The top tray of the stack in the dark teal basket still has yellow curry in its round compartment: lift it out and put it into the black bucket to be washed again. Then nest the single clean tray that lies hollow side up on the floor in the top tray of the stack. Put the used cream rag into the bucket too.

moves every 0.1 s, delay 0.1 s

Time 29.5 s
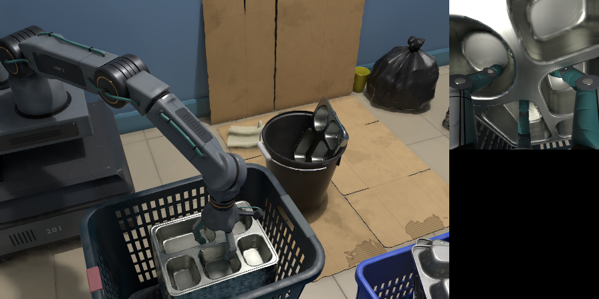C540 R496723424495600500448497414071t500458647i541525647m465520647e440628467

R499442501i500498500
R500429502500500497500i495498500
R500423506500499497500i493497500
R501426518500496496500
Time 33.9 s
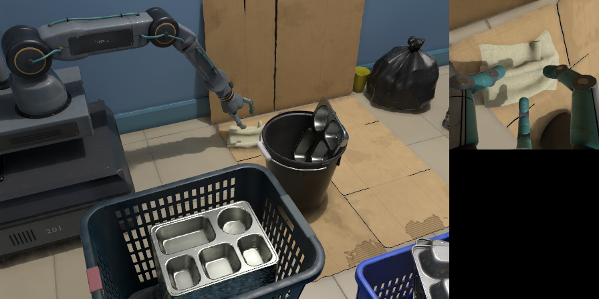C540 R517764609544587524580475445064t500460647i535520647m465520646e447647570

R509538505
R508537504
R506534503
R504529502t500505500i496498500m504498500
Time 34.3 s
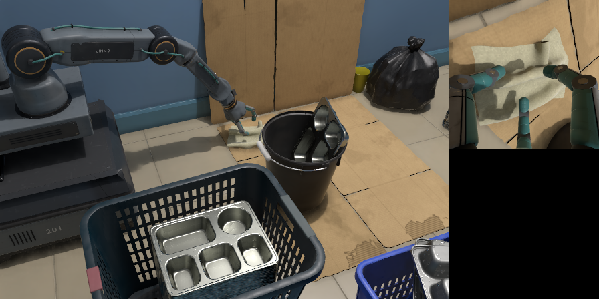C540 R520777610543587524580475445064t500460647i535520647m465520646e445665569

R502519501
R500510500t500505500i495498500m504498500
Rt500505500i496497500m504498500
R499500499t500505500i496497500m504498500
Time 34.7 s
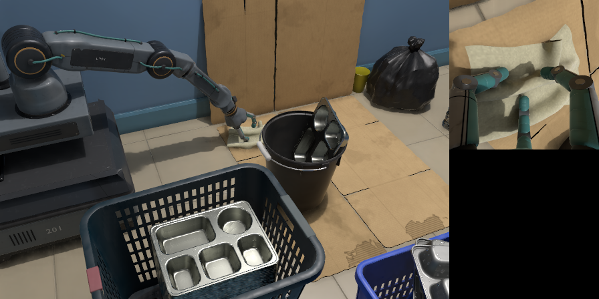C540 R521782611544587524580475445053t500466647i530518647m470517646e443673568

R499500499t500505500i496497500m504498500
R498500499t500505500i495498500m504498500
R498500499t500505500i495498500m504498500
R498500499t500505500i495498500m504498500
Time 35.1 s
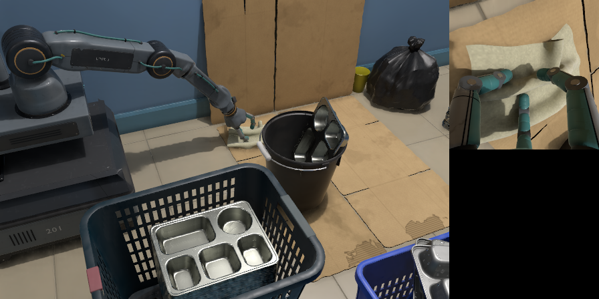C540 R520782610544587524580475445041t500473646i525515647m474515646e443673568

R499500499t500505500i496497500m504498500
R499500499t500505500i496497500m504498500
R499500499t500505500i496497500m504498500
R498500499t500505500i495497500m504497500
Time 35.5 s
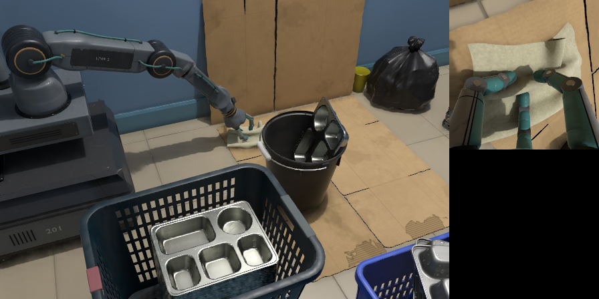C540 R519783610544587524580475445029t500479646i520511647m479513646e443673568

Rt500505500i495497500
R498500499t500505500i495497500m503497500
Rt500505500i495497500m504498500
R498500499t500505500i495497500m504498500
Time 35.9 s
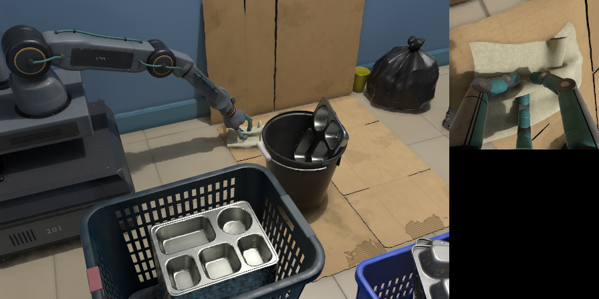C540 R519783610544587524580475445017t500486646i514508647m483510646e443672568

Rt500505500i495497500m503498500
R498500499t500505500i495497499m503497500
Rt500505500i495497499m503497500
R498500499t500505500i495497500m503497500
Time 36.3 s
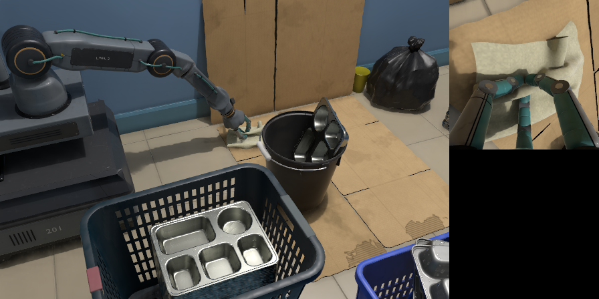C540 R518783609544587524580475445006t500492647i508505646m487508646e443672568

Rt500505500i496498500m504498500
R498500499t500505500i495497500m504498501
Rt500506499i494496499m504497500
Ri493496499m505496500
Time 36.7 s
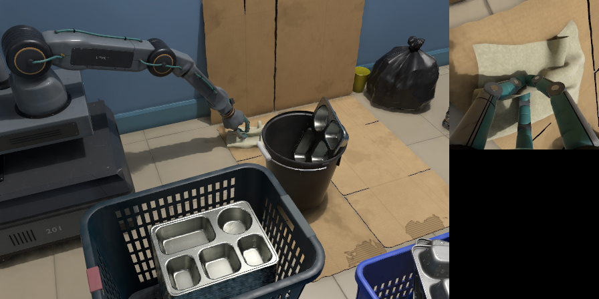C540 R518783609544587524580475445001t500495648i506504649m490507648e444671568

Rt500509495i490494493m509494495
Rt500521487i475485481m523486484
Rt500531478i464479466m534479470
Rt500533476i462478462m536478466
hold
R500500500t500532476
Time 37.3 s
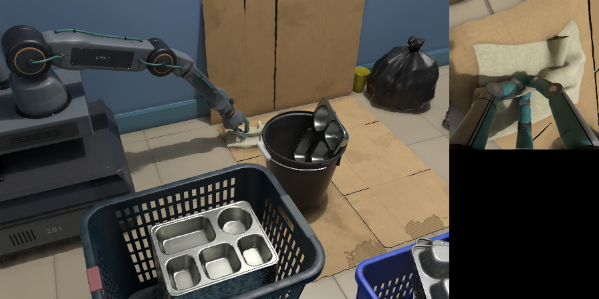C540 R518783609544587524580475445000t500496648i505504648m491507647e444671568

R500498500
R500486500
R500471500
R500450499500500501500t500527481i468480471m530481475
R498436498499500502500t500522487i474484480m524484483
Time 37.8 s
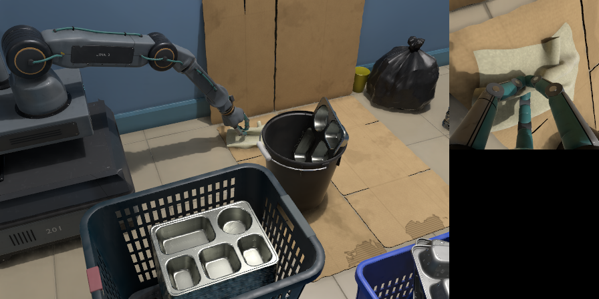C540 R518776609544587524580475445000t500496648i506504648m491507647e446661569

R497426498499500502500t500519489i477486483m521486486
R496422498498500503500t500522486i474484479m524484482
R495420498498500503500t500525484i470482475m528482478
R495419497498500504500t500527481i467480471m531481474
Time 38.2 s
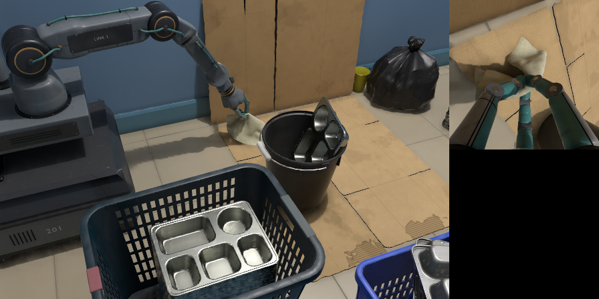C540 R517751608542588523580476445000t500496648i506504649m491507647e447634570

R495420497498500504500t500530479i465479467m533479471
R496422497t500532475i463478462m536478466
R497432498498500503500t500532476
R498445498
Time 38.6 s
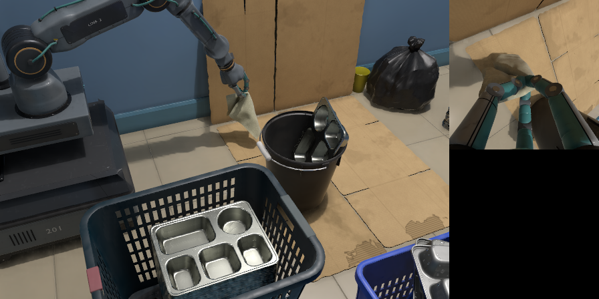C540 R515725607539590521581478446000t500496648i506504648m491507647e443612568

R498466499499500502500m535478467
Rt500530478i465479466m533479470
Rt500524484i471482475m527482479
Rt500519489i478486483m520486486
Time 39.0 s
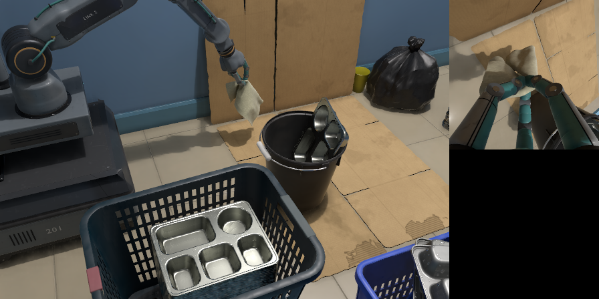C540 R514717607537590521581479446000t500496648i506504648m491507647e441606567

Rt500518490i479487485m519487487
hold
hold
hold
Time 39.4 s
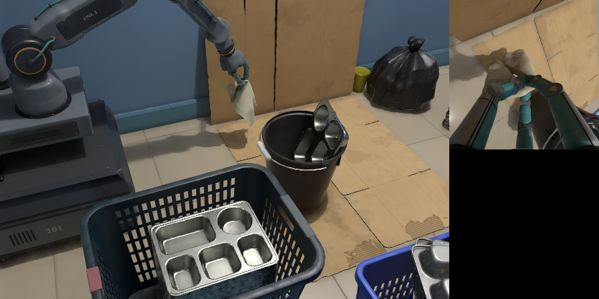C540 R514717607537590520581479446000t500496648i506504649m491507647e441606567

R503486494500502500500
R506472488501504501500
R511453480501507501500
R513442474501508502500
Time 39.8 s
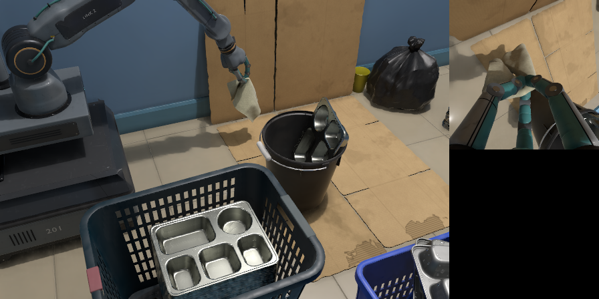C540 R516710604537591520579480443000t500496648i506504649m491507647e440601564

R515433470501510502500
R516431467501510502500
R518433463501511502500t500521488i475485481m523485484
R520437459501510502500t500524485i472483477m526483480
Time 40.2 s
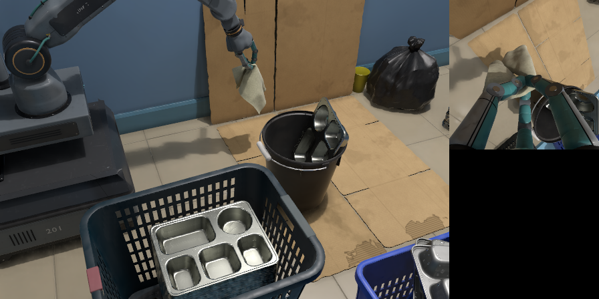C540 R522687593538591517573482434000t500496648i506504649m491507648e437589556

R523444453500511502500t500526482i469481473m529481476
R526452447500511502500t500525483i470482474m528482477
R529462441499510501500t500520487i475485481m523485484
R532471436499509501500t500517490i479487485m519487487
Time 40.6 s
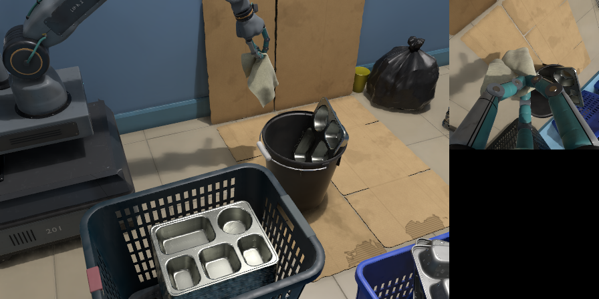C540 R531670576538592512564484425000t500496648i506504649m491507647e437584547

R533482433498509501500
R534490432498508500500
R534496432498508500500
R534500432498507500500
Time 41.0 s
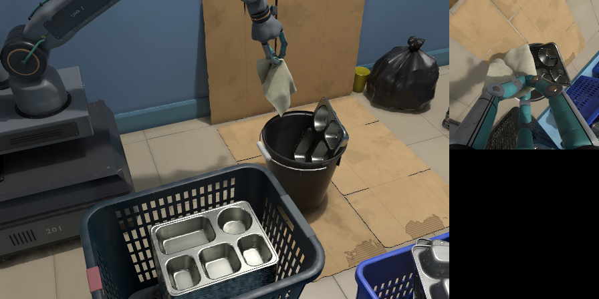C540 R542666553538592507557483419000t500496648i506504649m491507648e443590537

R531512436498507500500
R527524444498506500500
R520540460t500519488i477486482m521486485
R512551476499503500500t500518490i479487485m520487487
